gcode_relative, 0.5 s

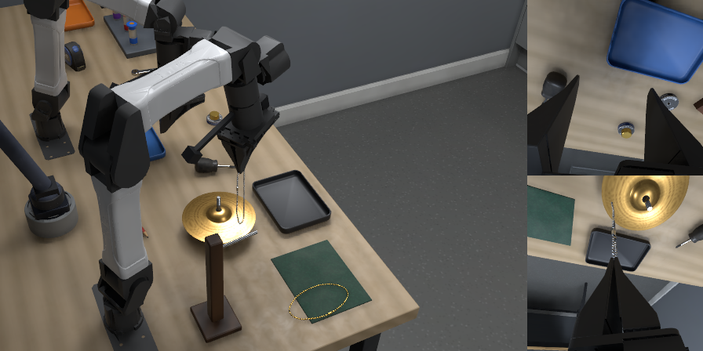R 329 -210 199, 21 9 -97, -48 87 -3, 1. L 268 113 108, -1 0 -100, -8 100 0, 75. Camera -54 -1042 986, 35 67 -66, 90 -43 3

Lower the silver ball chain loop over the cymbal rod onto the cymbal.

T1 G91 G1 X-3.8 Y11.3 Z-26.7 A-1.9 B6.7 C-0.4 S0.0
